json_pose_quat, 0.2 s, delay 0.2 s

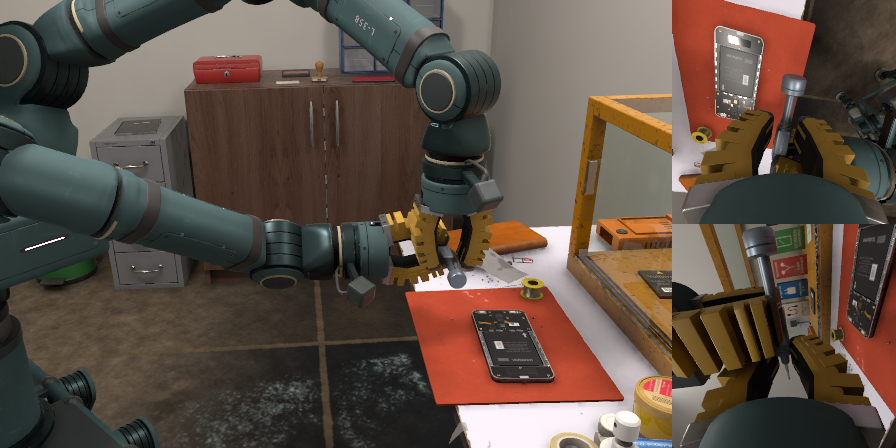R 623 387 123, 70 72 0, 0 0 -100, 13. L 657 361 132, 0 0 -100, -70 -71 0, 23. Camera 1009 -212 447, -63 68 -38, 74 67 -2
{"right": {"position": [0.623, 0.387, 0.123], "rotation": [0.654, -0.656, 0.266, -0.265], "gripper": 0.013}, "left": {"position": [0.657, 0.361, 0.132], "rotation": [0.002, 0.926, -0.378, 0.000], "gripper": 0.023}}

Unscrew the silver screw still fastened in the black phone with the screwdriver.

{"right": {"rotation": [0.652, -0.658, 0.260, -0.272], "gripper": 0.010}, "left": {"position": [0.657, 0.361, 0.133], "gripper": 0.024}}
